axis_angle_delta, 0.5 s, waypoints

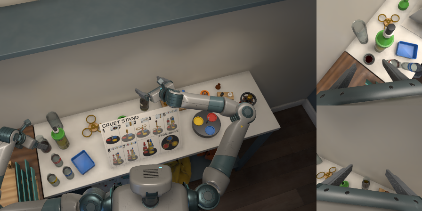R 675 -17 293, 69 44 -58, 53 -85 0, 128. L 434 570 146, 27 -15 -95, -50 -86 0, 100. Base. Camera -225 43 1678, 49 -7 -87, -6 -100 4

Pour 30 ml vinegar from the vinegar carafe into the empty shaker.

right position: 0.0 0.0 0.0
left position: 1.7 -1.1 -6.1
